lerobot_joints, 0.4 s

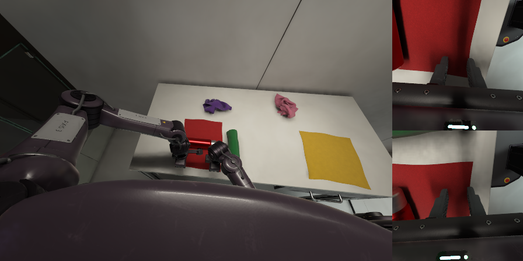R joints -12 8 -29 103 -12 -88 -48, 333 -65 910, 1 0 -100, -100 0 -1, 32. L joints 70 27 -117 100 -56 -24 70, 337 95 910, 0 0 -100, -100 0 0, 32. Torso joints 945. Base. Head 5 60. Camera 121 6 1639, 50 4 -87, 9 -100 0
{"right_j1.pos": -12.1, "right_j2.pos": 7.6, "right_j3.pos": -28.8, "right_j4.pos": 102.8, "right_j5.pos": -11.7, "right_j6.pos": -88.0, "right_j7.pos": -48.5, "right_grip.pos": 29, "left_j1.pos": 69.7, "left_j2.pos": 26.7, "left_j3.pos": -117.3, "left_j4.pos": 99.9, "left_j5.pos": -56.3, "left_j6.pos": -23.9, "left_j7.pos": 70.2, "left_grip.pos": 29, "t1.pos": 944.7, "forward.pos": 0.0, "left.pos": 0.0, "turn_left.pos": 0.0, "pan.pos": 5.0, "tilt.pos": 60.0}

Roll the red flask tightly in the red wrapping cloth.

{"right_j1.pos": -12.2, "right_j2.pos": 7.5, "right_j3.pos": -28.7, "right_j4.pos": 103.0, "right_j5.pos": -11.7, "right_j6.pos": -88.2, "right_j7.pos": -48.5, "right_grip.pos": 29, "left_j1.pos": 69.7, "left_j2.pos": 26.4, "left_j3.pos": -117.1, "left_j4.pos": 99.8, "left_j5.pos": -56.6, "left_j6.pos": -23.9, "left_j7.pos": 70.4, "left_grip.pos": 29, "t1.pos": 944.7, "forward.pos": 0.1, "left.pos": -0.1, "turn_left.pos": 0.0, "pan.pos": 5.1, "tilt.pos": 59.9}
